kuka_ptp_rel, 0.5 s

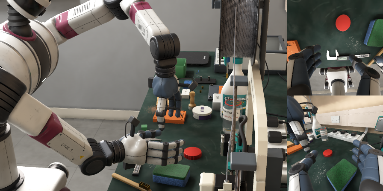R joints 154 48 17 122 -63 45 71, 688 -178 874, 76 64 -14, 64 -77 0, 94, tips 0 -57 145, 23 55 147, 0 55 147, -23 55 147. L joints 146 2 60 74 -55 -73 139, 666 -23 867, 0 0 -100, -17 -98 0, 75, tips 0 48 145, 23 -45 147, 0 -45 147, -23 -45 147. Torso joints 61. Camera 834 -1241 1496, -17 90 -41, 98 17 -4

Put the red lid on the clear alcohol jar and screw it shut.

R: PTP_REL {A1 -0.33, A2 -0.11, A3 0.06, A4 -0.10, A5 0.00, A6 0.10, A7 0.00}
R: GRIP(94.2)
L: PTP_REL {A1 -7.11, A2 -7.75, A3 -0.15, A4 -19.50, A5 0.14, A6 -4.61, A7 -8.39}
L: GRIP(68.8)
L: SET_thumb({thumb_x 0.0, thumb_y -0.9, thumb_z 0.0})
L: SET_index({index_x 0.0, index_y 0.2, index_z 0.0})
L: SET_middle({middle_x 0.0, middle_y 0.2, middle_z 0.0})
L: SET_ring({ring_x 0.0, ring_y 0.2, ring_z 0.0})
SET_torso({t1 0.8})
